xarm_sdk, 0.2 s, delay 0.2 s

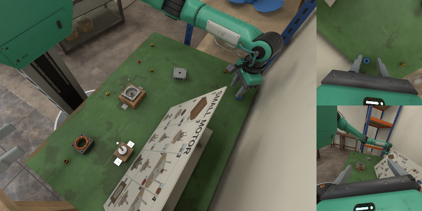R 384 -259 278, 14 99 -7, 90 -10 42, 110. L 761 319 62, 0 -4 -100, -65 76 -3, 44. Base. Camera 706 -185 617, -27 42 -87, 84 54 0
right.set_servo_cartesian([384.3, -258.7, 278.4, 99.4, -64.8, 163.1])
right.set_gripper_position(850)
left.set_servo_cartesian([761.1, 318.7, 62.3, -178.5, -1.3, -139.8])
left.set_gripper_position(341)
base.move(0.0, 0.0, 0.0)

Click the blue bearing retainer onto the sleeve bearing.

right.set_servo_cartesian([384.2, -258.7, 278.4, 99.4, -64.8, 163.1])
left.set_servo_cartesian([788.8, 334.0, 43.2, -179.9, 0.6, -150.2])
